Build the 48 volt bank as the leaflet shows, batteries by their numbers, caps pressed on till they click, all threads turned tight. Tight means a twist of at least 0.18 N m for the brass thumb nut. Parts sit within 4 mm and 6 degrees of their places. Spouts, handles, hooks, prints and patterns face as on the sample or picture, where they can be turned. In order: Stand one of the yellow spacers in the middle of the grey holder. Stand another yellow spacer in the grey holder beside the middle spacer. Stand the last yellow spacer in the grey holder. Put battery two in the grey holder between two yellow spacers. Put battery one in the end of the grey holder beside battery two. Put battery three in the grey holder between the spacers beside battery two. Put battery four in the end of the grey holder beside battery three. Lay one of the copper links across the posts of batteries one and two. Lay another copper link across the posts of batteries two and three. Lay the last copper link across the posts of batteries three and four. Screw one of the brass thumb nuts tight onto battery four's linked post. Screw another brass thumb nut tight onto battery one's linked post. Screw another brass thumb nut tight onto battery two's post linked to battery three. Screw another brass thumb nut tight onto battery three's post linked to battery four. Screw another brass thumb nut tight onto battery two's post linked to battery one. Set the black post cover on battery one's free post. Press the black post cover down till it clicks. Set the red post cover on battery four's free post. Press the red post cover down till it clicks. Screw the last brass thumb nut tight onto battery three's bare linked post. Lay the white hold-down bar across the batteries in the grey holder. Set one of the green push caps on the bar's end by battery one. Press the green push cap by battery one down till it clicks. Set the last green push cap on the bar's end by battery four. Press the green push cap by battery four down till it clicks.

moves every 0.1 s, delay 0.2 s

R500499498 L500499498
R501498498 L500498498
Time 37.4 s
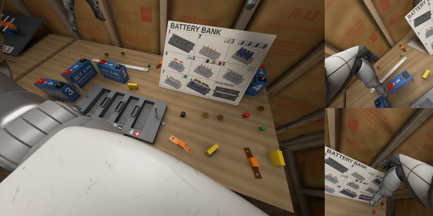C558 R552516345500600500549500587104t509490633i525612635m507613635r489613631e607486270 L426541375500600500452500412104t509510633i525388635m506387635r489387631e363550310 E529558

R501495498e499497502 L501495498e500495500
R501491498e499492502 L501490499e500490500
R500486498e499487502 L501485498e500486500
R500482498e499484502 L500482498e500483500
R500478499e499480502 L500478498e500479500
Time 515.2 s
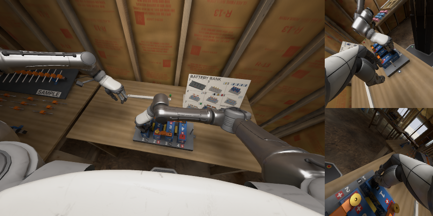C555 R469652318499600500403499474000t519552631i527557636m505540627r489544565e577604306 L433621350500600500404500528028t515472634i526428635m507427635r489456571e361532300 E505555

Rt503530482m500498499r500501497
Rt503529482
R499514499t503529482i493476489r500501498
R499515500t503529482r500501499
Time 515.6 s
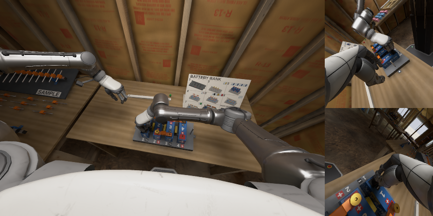C555 R469652318499600500404499474000t519553631i526558636m505539626r489545561e577604306 L433621350500600500404500528028t515472634i526428635m507427635r489456571e361532300 E505555

R499516499t503529482
R499516499t502524487i494480491m500502501
Rt502523487r500500501
Rt503529482i493476488m500497498
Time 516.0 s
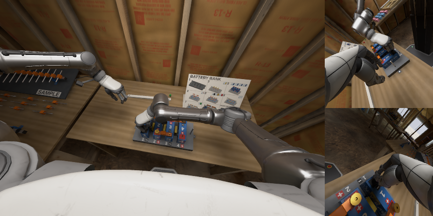C555 R469652318499600500403499474000t519553631i526558637m505539626r489546560e577604306 L432621350500600500404500528028t515472634i526428635m507427635r489456571e360532300 E505555

Rt504530482i495473488m500496498
Rt504530482
Rt502525486i494479490m500502501
R499510500t502519490i494482492m500504503
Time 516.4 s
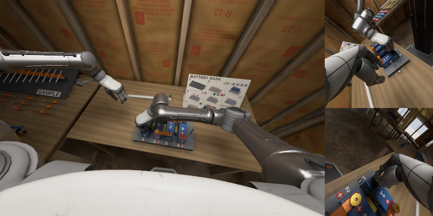C555 R469652318499600500403499474000t519554631i527558637m505538626r489546561e577604306 L433621350500600500404500528028t515472634i526428635m507427635r489456571e361532300 E505555

R498499500t502520490m500504502
R498490499t502525486i492480490m500500499
R499481498t503526484i490482491m499497497
R502481497t502524485
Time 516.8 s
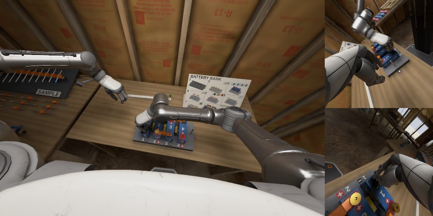C555 R470651317500600500403500474000t520557630i530555635m505541628r489546561e578603305 L433621349500600500404500528028t515472634i526428635m507427635r489456571e361532299 E505555

R503489497t502522486i491478490m500498499
Rt501517490i493480491m500501501
Rt501517490
Rt501518490
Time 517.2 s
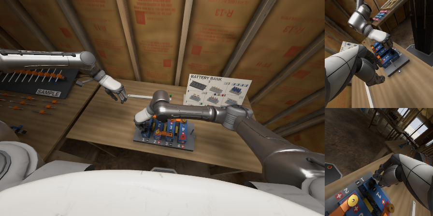C555 R470646317500600500403500474000t520558629i529559637m505540626r489546561e579601307 L433621349501600500404500529028t515472634i526428635m507427635r489456571e361531299 E505555

Rt504517490m500501501r500500499
Rt503512493i502479493m500504503r500501497
R501500498t501505496i503483495m500507504
Rt500499498i503486496m500509505
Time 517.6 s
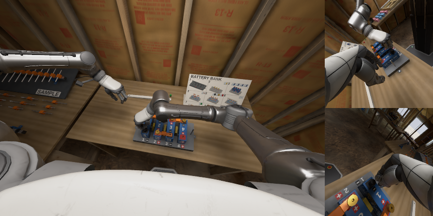C555 R470646317500600500403500474000t520556630i520563637m505540627r489546560e579601306 L433621349501600500404501528028t515472634i526428635m507427635r489456571e362531298 E505555

Rt498491501i502493498m500510505r500501498
Rt498492502i500495499m501507504r500500501
Rt499493502r500499504
R501498499r500498505
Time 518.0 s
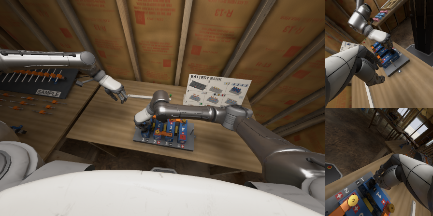C555 R470646317500600500403500474000t519550630i526558637m505549632r489547558e578601307 L433621349501600500404500528028t515472634i526428635m507427635r489456571e361531299 E505555

R503491499t499496501r500498505
R508483500500501500500t499496501i500498499
R524480502500505500500t498491502i500503501m500508502r500499503
R540483504500509500500t497483502i502514502m500517502r500499505
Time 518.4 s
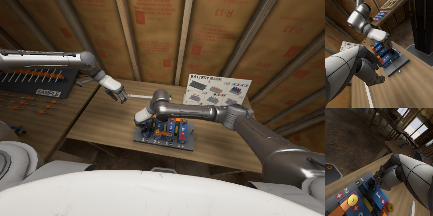C555 R470644317500600500403500474000t518548630i526558637m506550633r489545563e579601307 L433621349501600500404501528028t515472634i526428635m507427635r489456571e361531298 E505555

R552491505500512500500t496479502i501520502m500521502r500499506
R557500506500513500500i500516500m500516501r500499505
R558506506500513500500i499511498
R557508506500513499500t500498500
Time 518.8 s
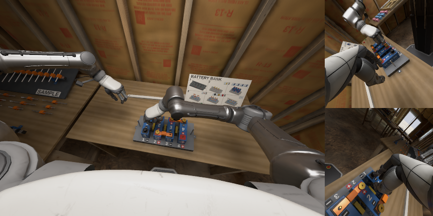C555 R487638319499600500401499488023t515530633i526568639m506568635r489544569e593598303 L433621349501600500404501528028t515472634i526428635m507427635r489456571e361531298 E505555

R556508507500513499500t500500501i500502499r500500501e543497465
R556508507500513499500t500501501i500500499m501500500
R557509506500514500500i500499499
R557508506500514500500t500501500i500499499
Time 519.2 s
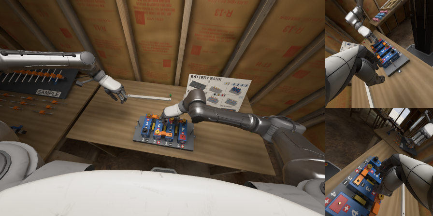C555 R513642323500600500400500509033t515526633i526575637m506574635r489543571e618597285 L433621349501600500404501528028t515472634i526428635m507427635r489456571e361531299 E505555

R557508506500513500500t500501500
R557508506500513499500t500501501i500499500
R557508506500513499500
R556508507500513500500t500501500
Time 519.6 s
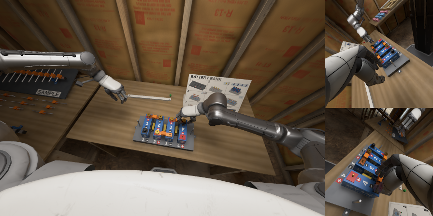C555 R534645325499600500403499526032t515527634i526575636m507574635r489543572e629592273 L433621349501600500404501528028t515472634i526428635m507427635r489456571e361532299 E505555

R556508507500514500500
R557508506500514499500
R557508506500513499500
R556508506500513500500
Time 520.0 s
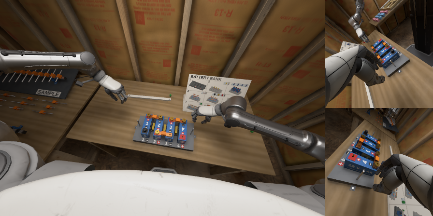C555 R557649329499600500411500545030t515528634i526574636m507574635r489543572e640584259 L433621349501600500404501528028t515472634i526428635m507427635r489456571e361532299 E505555

R556508507500514500500
R556508507500514499500
R556507507501513499500
R556507506501513499500
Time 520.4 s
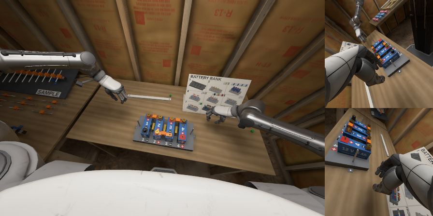C555 R584653332499600500423500563030t515528634i526574636m507574635r489543572e647574247 L433621349501600500404500528028t515472634i526428635m507427635r489456571e361532299 E505555

R556507506500513499500
R556508506500514500500
R556507507500514500500
R556507506500514499500
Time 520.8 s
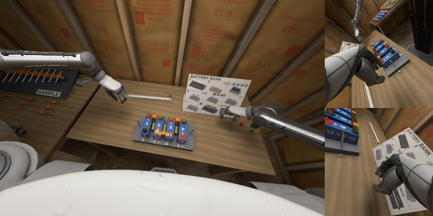C555 R604656335500600500434500575030t515528634i526574636m507574635r489543572e649569242 L433621349500600500404500528028t515472634i526428635m507427635r489456571e361532299 E505555

R556507506500513499500
R555509506500513499500
R554513507501513499500
R550518506501513499500
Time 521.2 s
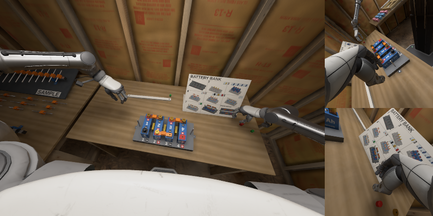C555 R628659338499600500450500587030t515528634i526574636m507574635r489543572e650566240 L433621349500600500404500528028t515472634i526428635m507427635r489456571e361532299 E505555

R537524504500510499500
R522528502500506499500
R509523501
R502515499
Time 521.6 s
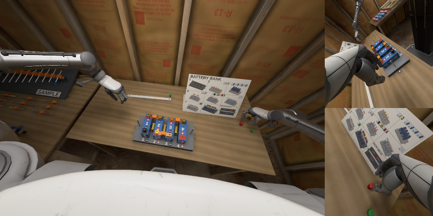C555 R647669341499600500465500594030t515528634i526574636m507574635r489543572e647574243 L432621349500600500404500528028t515472634i526428635m507427635r489456571e360532299 E505555

R499507499
hold
R499499499
hold
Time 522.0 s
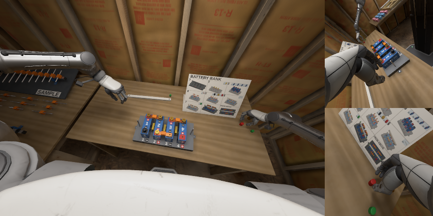C555 R648674341500600500466500594030t515528634i526574636m507574635r489543572e646577244 L433621349500600500404500528028t515472634i526428635m507427635r489456571e361532299 E505555

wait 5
R498498499
hold
R499498499
hold
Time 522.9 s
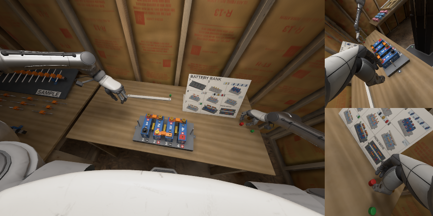C555 R648674341500600500466500594030t515528634i526574636m507574635r489543572e646577244 L433621349500600500404500528028t515472634i526428635m507427635r489456571e361532299 E505555

hold
R499507498
R500514498500501500500
R500517498
R499514499t500501500i500497500m500498500
R499509499t501504500i500494500m500495500
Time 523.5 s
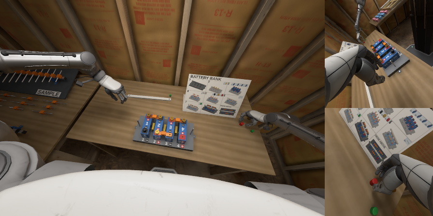C555 R648678341500600500466500594030t515528634i526574636m507574635r489543572e645581245 L433621349500600500404500528028t515472634i526428635m507427635r489456571e361532299 E505555

Ri500494500m500495500
Ri500494500m500495500
R499499499t500503501i500494500m500495500
Ri500494500m500495500
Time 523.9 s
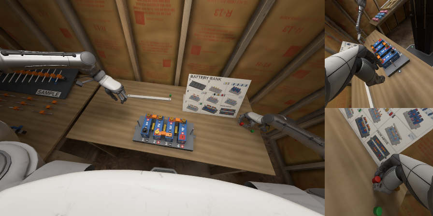C555 R648681340500600500467500594022t515531634i526568636m507569635r489543572e644583245 L433621349500600500404500528028t515472634i526428635m507427635r489456571e360532299 E505555

Rt500501500m500495500
Rt500499499i500499499m500494499
Rt501506499i499497499m500499499
Rt501512498i499495499m500499499r500500498
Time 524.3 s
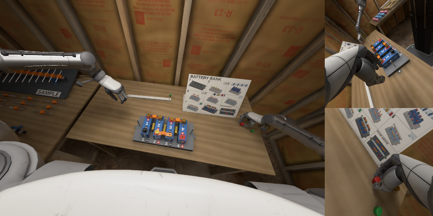C555 R648681341500600500467500594017t515531635i526564636m507564636r489543572e644583245 L433621349500600500404500528028t515472634i526428635m507427635r489456571e361532299 E505555

R499497499t502514498i499495499m500499499r500500497
R499491499t501511497i499494498m500496498r500500497
R497483498500499500500t501510497i499493497r500500497
R486475495500494500500t501510497m499495498r500500497
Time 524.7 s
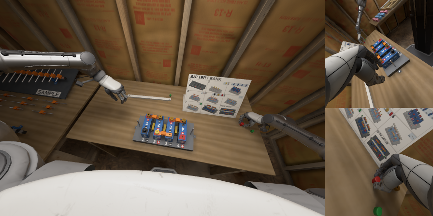C555 R648681340500600500467500594015t516533635i526564636m507564636r489543570e644582245 L433621349500600500404500528028t515472634i526428635m507427635r489456571e361532299 E505555

R473470492500489500500t501510497i499493498r500500497e509477494
R460472488500485500500t501511497r500500497e509476494
R451477486500483500500t501513497i498493498r500501497e506483495
R447482485500482501500t501514496i498492497m500495498r500501497e503491496
